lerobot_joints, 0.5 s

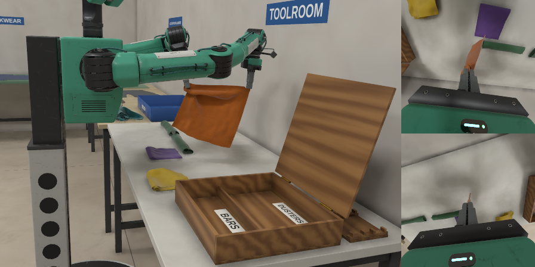R joints 94 -2 -73 48 84 -107 -128, 712 42 1181, -5 0 -100, -3 -100 0, 2. L joints 101 28 -79 127 93 -98 97, 433 53 1182, 25 -2 -97, 4 100 -1, 2. Torso joints 703. Base. Camera 31 -1516 1378, 28 93 -24, 96 -28 4
{"right_j1.pos": 94.1, "right_j2.pos": -2.0, "right_j3.pos": -73.0, "right_j4.pos": 47.7, "right_j5.pos": 83.7, "right_j6.pos": -106.8, "right_j7.pos": -128.3, "right_grip.pos": 2, "left_j1.pos": 101.2, "left_j2.pos": 27.8, "left_j3.pos": -79.3, "left_j4.pos": 126.6, "left_j5.pos": 93.0, "left_j6.pos": -98.2, "left_j7.pos": 96.5, "left_grip.pos": 2, "t1.pos": 703.3, "forward.pos": 0.0, "left.pos": 0.0, "turn_left.pos": 0.0}

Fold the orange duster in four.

{"right_j1.pos": 94.1, "right_j2.pos": -2.0, "right_j3.pos": -73.0, "right_j4.pos": 47.7, "right_j5.pos": 83.6, "right_j6.pos": -106.8, "right_j7.pos": -128.3, "right_grip.pos": 3, "left_j1.pos": 101.2, "left_j2.pos": 27.6, "left_j3.pos": -79.2, "left_j4.pos": 127.1, "left_j5.pos": 93.2, "left_j6.pos": -98.2, "left_j7.pos": 97.3, "left_grip.pos": 0, "t1.pos": 703.4, "forward.pos": 0.0, "left.pos": 0.0, "turn_left.pos": 0.0}
